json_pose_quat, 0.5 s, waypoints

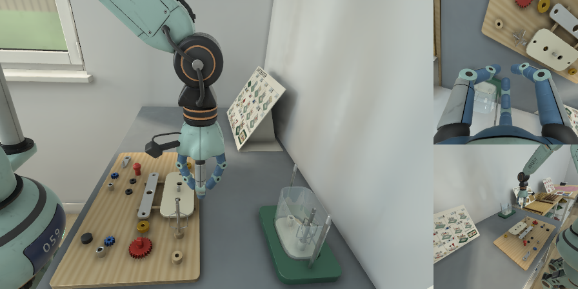R 455 -35 177, 2 -1 -100, 5 100 0, 22, tips 0 -19 147, 16 10 147, -16 9 146. Base. Camera 442 -410 492, 9 86 -49, 100 -8 4
{"arm": {"position": [0.455, -0.035, 0.177], "rotation": [0.010, 0.027, 1.000, -0.002], "gripper": 0.022, "thumb": [0.000, -0.019, 0.147], "index": [0.016, 0.010, 0.147], "middle": [-0.016, 0.009, 0.146]}, "base": [0.000, 0.000, 0.000]}

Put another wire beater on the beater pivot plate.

{"arm": {"position": [0.402, -0.025, 0.157], "rotation": [0.003, -0.122, 0.992, -0.002], "thumb": [0.000, -0.018, 0.147], "middle": [-0.016, 0.010, 0.146]}}
